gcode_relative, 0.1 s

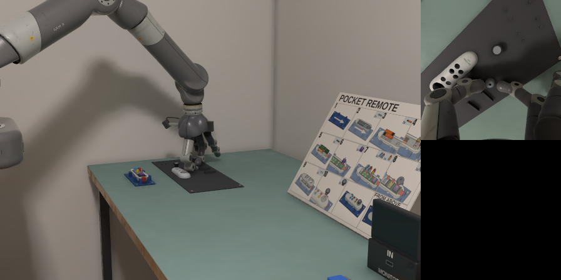R 693 216 8, 5 5 -100, 71 71 7, 22, tips 0 -24 158, 30 125 157, 0 22 160, -30 125 157. Camera 79 -1279 404, 40 90 -19, 91 -41 -1

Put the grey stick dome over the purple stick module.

G91 G1 X0.0 Y0.0 Z0.0 A0.0 B0.0 C0.0 S12.4
M100 (thumb) 0.0 1.0 0.0
M100 (middle) 0.0 -1.0 0.0
